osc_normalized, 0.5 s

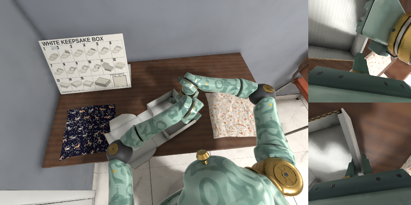R 562 -222 22, 0 0 -100, 8 -100 0, 16. L 481 -215 87, 14 -44 -89, 23 -86 46, 0. Base. Camera 270 90 764, 45 -21 -87, -46 -89 -2

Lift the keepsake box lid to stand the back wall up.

[-0.009, 0.000, 0.007, 0.000, 0.000, 0.000, 0.70, 0.004, -0.001, -0.002, 0.000, 0.000, 0.000, 1.00, 0.000, 0.000, 0.000]
